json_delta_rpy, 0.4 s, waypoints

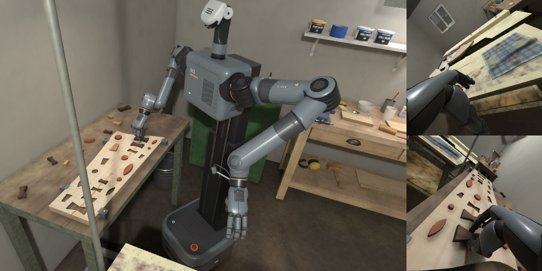R 273 -315 885, 0 1 -100, 91 41 1, 6, tips 16 31 123, 25 62 125, 6 45 63, -14 43 56. L 322 456 985, 1 0 -100, -60 -80 0, 96, tips 17 13 122, 29 -106 123, 6 -107 125, -18 -107 121. Base. Camera 832 809 1725, -57 -62 -54, -77 63 11

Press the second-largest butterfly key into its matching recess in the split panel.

{"right": {"position": {"x": -0.9, "y": -1.3, "z": 10.4}, "grip": 0.09, "thumb": {"thumb_x": 0.8, "thumb_y": -2.5, "thumb_z": 0.0}, "index": {"index_x": 0.0, "index_y": 2.3, "index_z": -0.1}, "middle": {"middle_x": 0.0, "middle_y": -0.5, "middle_z": 2.5}, "ring": {"ring_x": 0.1, "ring_y": -1.0, "ring_z": 2.0}}, "left": {"position": {"x": 0.0, "y": 0.1, "z": -0.1}}, "base": {"forward": -0.1, "left": 0.0, "turn_left": 0.0}}
